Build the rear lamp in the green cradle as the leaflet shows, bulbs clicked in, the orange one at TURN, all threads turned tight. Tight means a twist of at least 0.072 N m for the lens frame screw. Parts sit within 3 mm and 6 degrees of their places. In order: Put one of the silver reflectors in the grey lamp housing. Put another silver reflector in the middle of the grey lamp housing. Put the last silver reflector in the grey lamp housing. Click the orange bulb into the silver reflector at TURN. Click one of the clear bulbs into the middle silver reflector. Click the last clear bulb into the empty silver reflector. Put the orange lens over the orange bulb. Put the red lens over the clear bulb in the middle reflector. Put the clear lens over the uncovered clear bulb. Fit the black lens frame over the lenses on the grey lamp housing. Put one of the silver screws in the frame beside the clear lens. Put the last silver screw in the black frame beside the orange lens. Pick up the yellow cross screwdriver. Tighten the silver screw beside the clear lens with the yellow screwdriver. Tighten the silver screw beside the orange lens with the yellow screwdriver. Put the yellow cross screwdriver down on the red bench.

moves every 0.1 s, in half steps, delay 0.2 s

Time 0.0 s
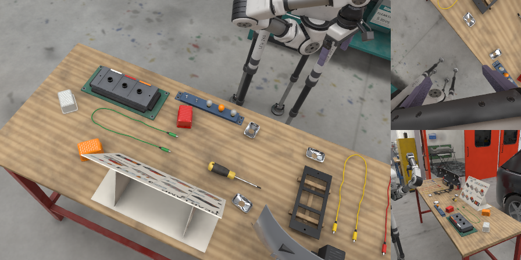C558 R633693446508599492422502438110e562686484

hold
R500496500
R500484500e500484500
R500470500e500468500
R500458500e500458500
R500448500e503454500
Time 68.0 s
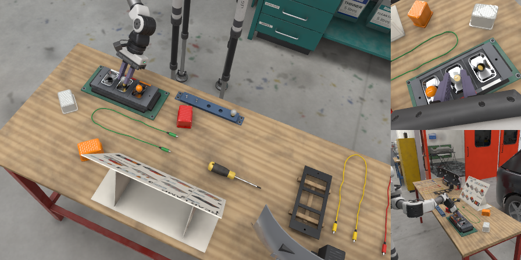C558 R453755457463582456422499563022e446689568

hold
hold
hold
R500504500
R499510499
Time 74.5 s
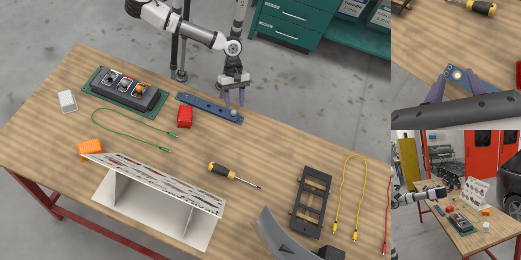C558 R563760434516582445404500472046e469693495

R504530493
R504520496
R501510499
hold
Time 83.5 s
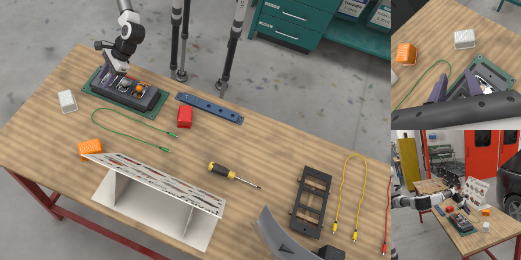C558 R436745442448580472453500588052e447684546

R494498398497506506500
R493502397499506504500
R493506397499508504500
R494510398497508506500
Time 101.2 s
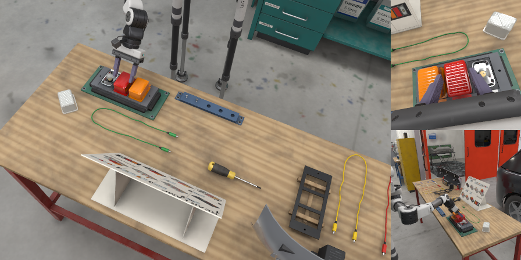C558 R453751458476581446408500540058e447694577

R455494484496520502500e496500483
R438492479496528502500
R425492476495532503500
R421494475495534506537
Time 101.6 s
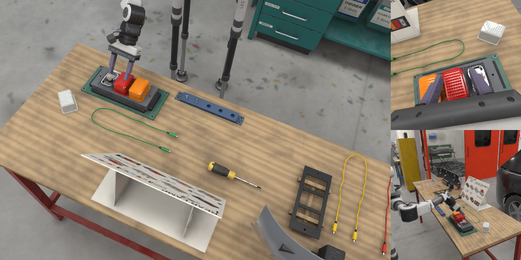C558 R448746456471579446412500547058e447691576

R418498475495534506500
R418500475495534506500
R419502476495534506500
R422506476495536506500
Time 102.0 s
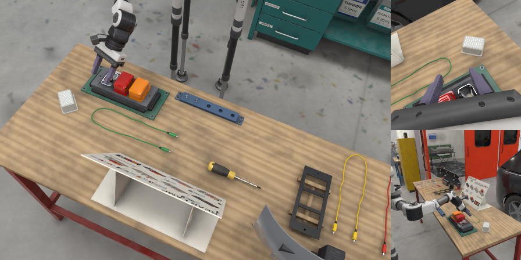C558 R429745450455576453428500570058e445693566

R422512476496536507500
R424516477497534506500e500508443
R434522481497528506500
R447528484497520506500
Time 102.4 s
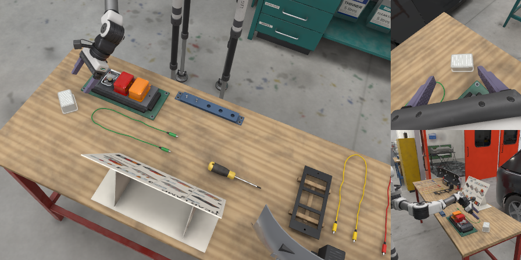C558 R414746445442573463446500584095e445695557

R467532489497510503500
R484530494500504500500
R494518497
hold
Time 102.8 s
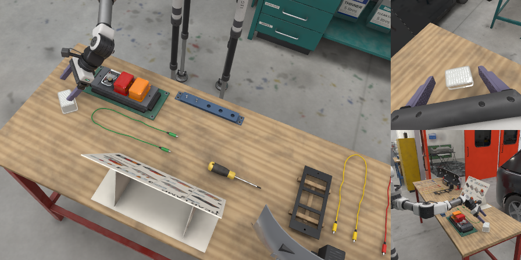C558 R402753441435571472460500592095e445700547

hold
hold
R497510500
R496522499499500501497
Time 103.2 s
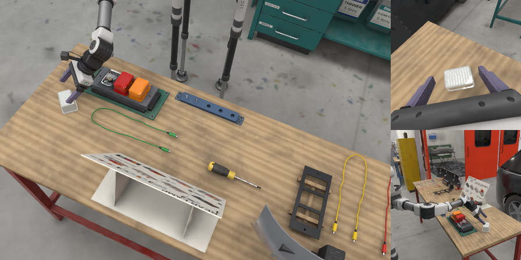C558 R401754441435571472461500592095e445700547

R494532497
R493538496
R490536496
R490532496
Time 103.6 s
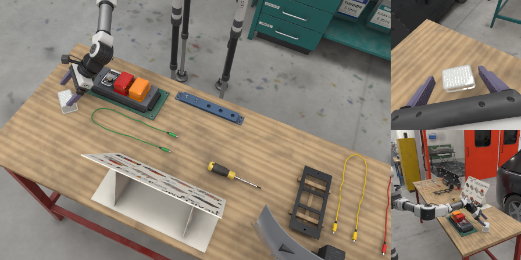C558 R400761441435570472461500592095e445704546

R494522497500502500497
R497512500
R499506499500500500497
hold
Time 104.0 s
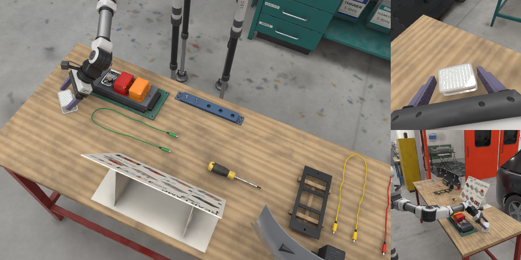C558 R399766440435570473461500592089e445707545

R500500500
R500500500500500500497
hold
R500500500500500500497
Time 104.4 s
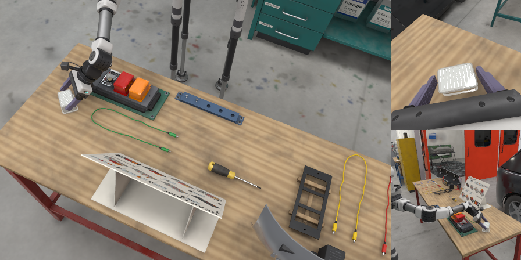C558 R398766440435570472461500592083e445707545

hold
R500500500500500500497
hold
R500500500500500500497
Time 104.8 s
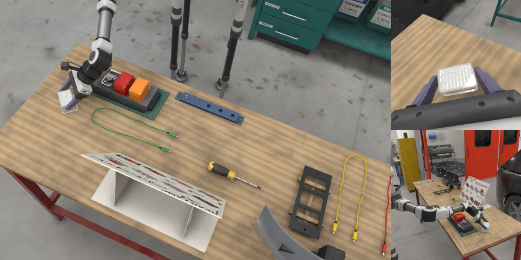C558 R398766440435570472461500592077e445707545

hold
R500500500500500500497
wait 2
R502482504500502500500
R506462508500504500500
R520444526500514500500
R535434545500526500500
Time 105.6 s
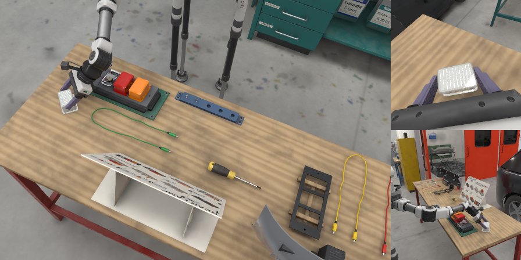C558 R399764441434570473462500593076e445705546

R546430557500534500500e499452516
R552430562500538500500e501456511
R555434565500540500500e502464507
R560438562500540500500e503464503
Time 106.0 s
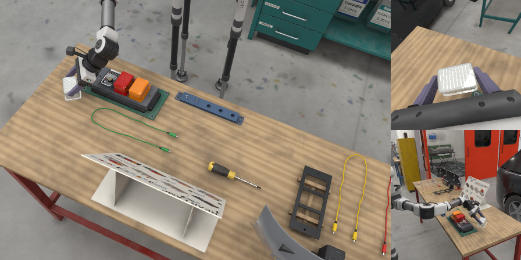C558 R407749450430570486481501598076e445696549

R568442559500538500500e507448495
R574448555503538500500e513424485
R576468541503540500500e519420466
R573496523500540500500e521438449
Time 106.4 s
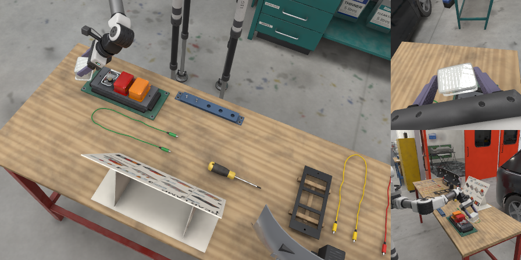C558 R418738462429570503506501600076e446690549

R561530504500534500500e522460436
R546554490501526499500e516492434
R526560489501516499500e506520452
R511558494500508500500e503518470
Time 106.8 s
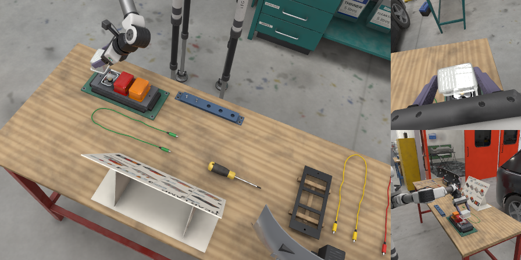C558 R433737468432570522532501595076e450676540

R504544498e505502480
R503526500e505492488
R500512500e503494497
hold
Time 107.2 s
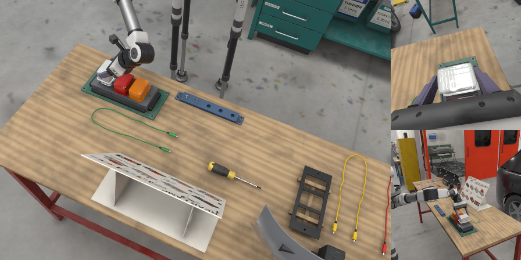C558 R437749466434570528540501592076e451679532

hold
hold
R500508500501500499500
R501518499
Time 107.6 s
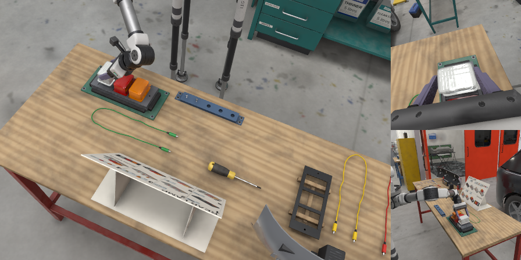C558 R437750466435570528540501592076e451678531

R501522499
R501520499499500499500
R501516499
R500510500
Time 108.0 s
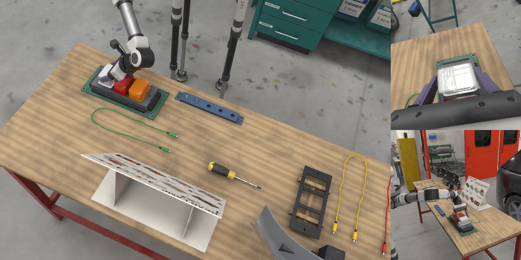C558 R437754466435571528540500592076e451680530

R499504499
hold
R500500500
hold
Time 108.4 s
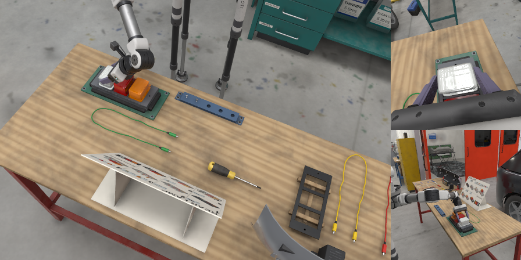C558 R437756466435571528540500592076e451681530

R500500500500500500506
hold
hold
hold
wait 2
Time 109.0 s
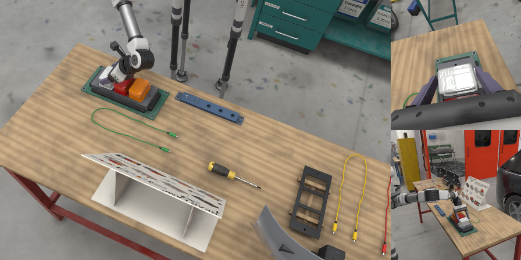C558 R437756466435571528540500592082e451681530

R500484500
R500466500
R500456500
R500454500
R500458500
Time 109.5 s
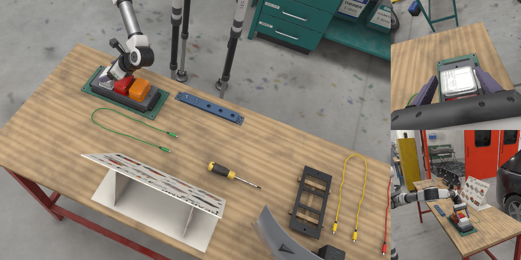C558 R437751466435571528540500592082e451679531

R500464500
R499466501
R500468500
R500480500
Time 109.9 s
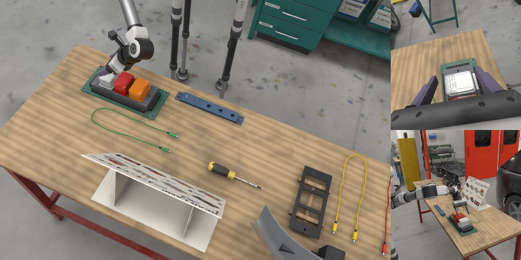C558 R437742466435571528540500592082e452674533

hold
hold
hold
B501501500
B503505500
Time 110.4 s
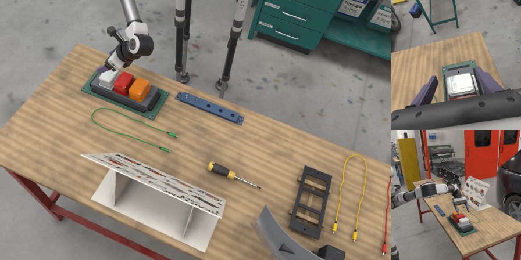C558 R437739466435571528540500592082e453672533

B506512500
B509518500
B513524500
B515529500
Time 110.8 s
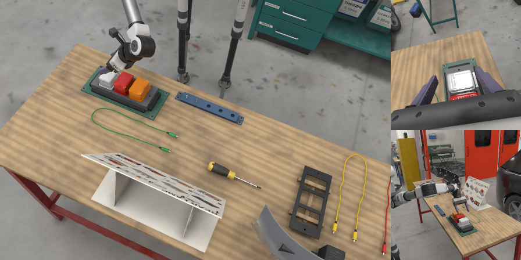C558 R441739463435571528540500592082e457672530

B517533500
B519536500
B521539500
B522540500
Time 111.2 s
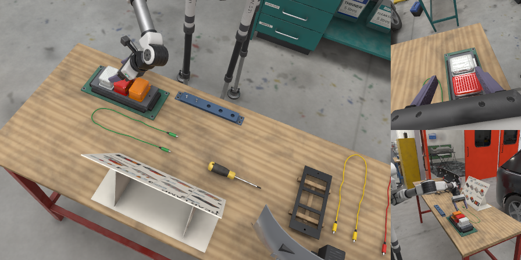C558 R453739453435571528540500592082e469672520

B522541500
B521541500
B521540500
B520537500
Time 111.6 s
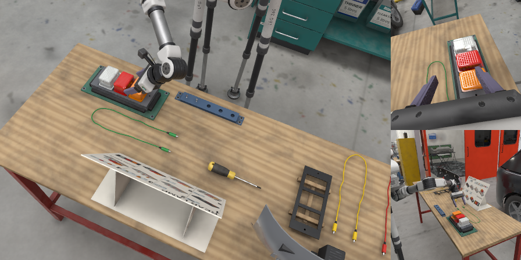C558 R467739441435571528540500592082e481672510

B518534500
B516530500
B514526500
B511521500
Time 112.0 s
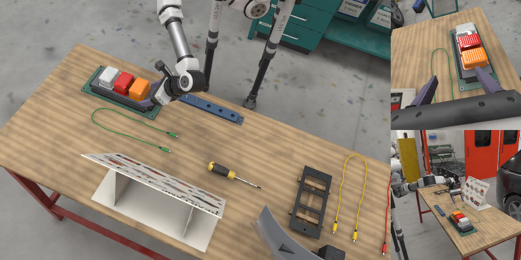C558 R482739429435571528540500592082e498672496

B508515500
B504508500
hold
hold
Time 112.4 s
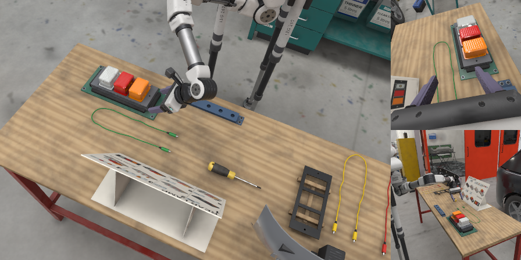C558 R488739424435571528540500592082e503672492

hold
hold
hold
hold
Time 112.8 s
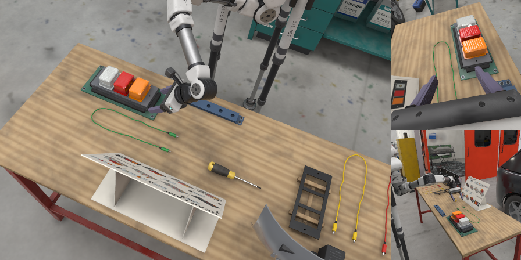C558 R488739424435571528540500592082e504672492

R503500497500496500529
R508500494500492500500
R515498489500486497500
R522498485500478494500
